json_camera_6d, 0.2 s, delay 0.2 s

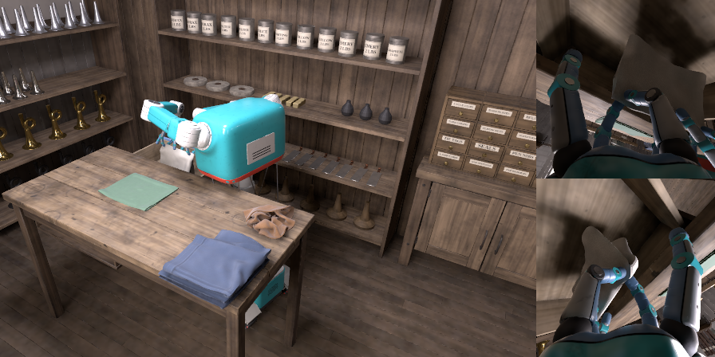R -414 -131 2096, -28 96 4, -58 -13 -81, 2, tips 0 -8 120, 75 0 122, 0 7 120, -76 0 122. L -562 -183 2161, -27 96 5, 58 12 81, 2, tips 0 6 120, 75 0 122, 0 -9 121, -76 0 122. Base. Camera 1774, 3 -86 -50
{"right": {"position": [-0.414, -0.131, 2.096], "rotation": [0.768, 0.250, -0.590, -0.577, -0.130, -0.806], "gripper": 0.002, "thumb": [0.000, -0.008, 0.120], "index": [0.075, 0.000, 0.122], "middle": [0.000, 0.007, 0.120], "ring": [-0.076, 0.000, 0.122]}, "left": {"position": [-0.562, -0.183, 2.161], "rotation": [-0.770, -0.251, 0.586, 0.576, 0.122, 0.808], "gripper": 0.002, "thumb": [0.000, 0.006, 0.120], "index": [0.075, 0.000, 0.122], "middle": [0.000, -0.009, 0.121], "ring": [-0.076, 0.000, 0.122]}, "base": [0.000, 0.000, 0.000]}

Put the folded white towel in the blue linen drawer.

{"right": {"position": [-0.431, -0.089, 2.087], "rotation": [0.774, 0.230, -0.589, -0.544, -0.233, -0.806], "gripper": 0.000, "thumb": [0.000, 0.010, 0.107], "index": [0.075, 0.000, 0.122], "middle": [0.000, -0.020, 0.097], "ring": [-0.076, 0.000, 0.122]}, "left": {"position": [-0.580, -0.139, 2.151], "rotation": [-0.777, -0.227, 0.587, 0.542, 0.234, 0.808], "gripper": 0.000, "thumb": [0.000, -0.013, 0.105], "index": [0.076, 0.000, 0.122], "middle": [0.000, 0.021, 0.096], "ring": [-0.076, 0.000, 0.122]}, "base": [0.000, 0.000, 0.000]}
